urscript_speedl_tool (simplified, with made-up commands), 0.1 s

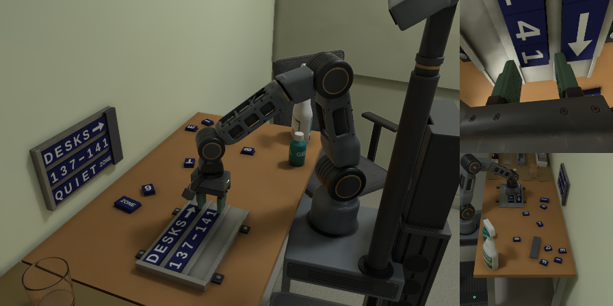R -53 642 847, -1 100 0, -94 0 35, 47. Base. Camera 690, 0 49 87, 100 0 0

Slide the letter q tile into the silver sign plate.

speedl(in_tool([-0.176, 0.069, -0.027, 0.01, 0.00, -0.70]), a=5)
rq_move(128)
set_base([0.000, 0.000, 0.00])
